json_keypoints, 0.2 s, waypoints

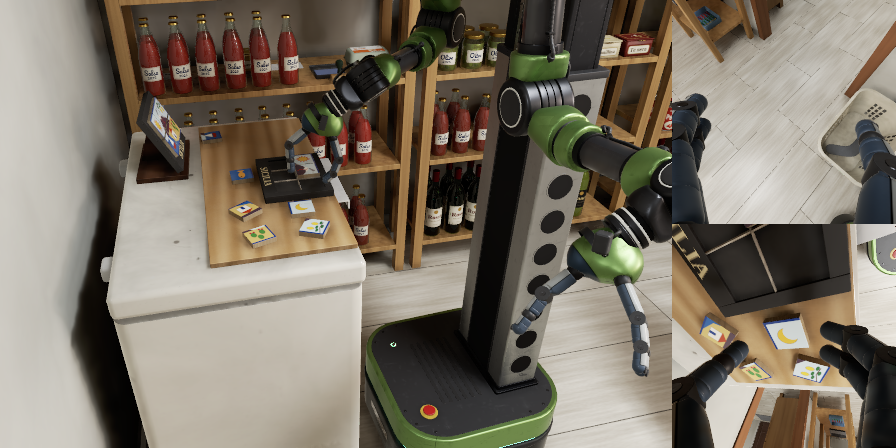R 416 -46 940, 33 17 -93, -91 31 -27, 64, tips 0 -41 145, 12 40 147, -12 40 147. L 241 653 1013, 55 50 -67, 58 -80 -13, 126, tips 0 75 145, 12 -74 147, -12 -74 147. Base. Camera 685 1091 1536, -23 -81 -53, -96 28 -1
{"right": {"points": [376.2, -66.4, 1050.9, 454.1, -59.2, 950.8, 378.0, -33.0, 928.3], "thumb": [0.0, -40.9, 145.0], "index": [11.5, 39.8, 146.5], "middle": [-11.5, 39.7, 146.6]}, "left": {"points": [175.2, 592.4, 1093.3, 283.0, 593.7, 1003.2, 198.4, 711.3, 1022.1], "thumb": [0.0, 75.2, 145.4], "index": [11.5, -74.1, 146.5], "middle": [-11.5, -74.1, 146.5]}, "base": [0.0, 0.0, 0.000]}

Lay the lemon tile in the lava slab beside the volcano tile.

{"right": {"points": [402.6, 5.4, 1042.0, 467.4, 6.4, 932.6, 392.7, 43.2, 921.1], "thumb": [0.0, -41.2, 145.0], "index": [11.5, 40.1, 146.5], "middle": [-11.5, 40.1, 146.7]}, "left": {"points": [175.6, 593.0, 1092.8, 283.4, 594.2, 1002.7, 198.8, 711.8, 1021.6]}, "base": [-0.3, -0.5, 0.000]}
